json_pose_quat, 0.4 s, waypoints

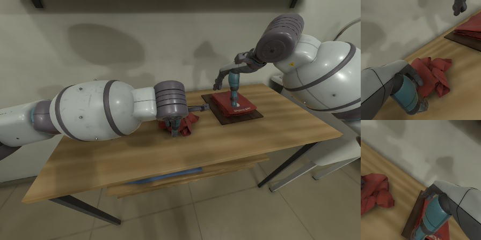R 654 -339 159, 0 0 -100, 100 0 0, 119, tips 21 -14 152, 30 130 154, 6 130 155. L 622 -89 46, 1 0 -100, -100 1 -1, 46, tips 21 -25 153, 30 -91 155, 6 -91 154. Base. Camera 257 -23 438, 71 -20 -68, -27 -96 0
{"right": {"position": [0.654, -0.339, 0.159], "rotation": [0.000, 0.707, 0.707, 0.000], "gripper": 0.119, "thumb": [0.021, -0.014, 0.152], "index": [0.030, 0.130, 0.154], "middle": [0.006, 0.130, 0.155]}, "left": {"position": [0.622, -0.089, 0.046], "rotation": [0.004, -0.705, 0.709, -0.003], "gripper": 0.046, "thumb": [0.021, -0.025, 0.153], "index": [0.030, -0.091, 0.155], "middle": [0.006, -0.091, 0.154]}, "base": [0.000, 0.000, 0.000]}

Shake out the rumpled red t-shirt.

{"left": {"position": [0.621, -0.088, 0.023], "middle": [0.006, -0.092, 0.154]}}
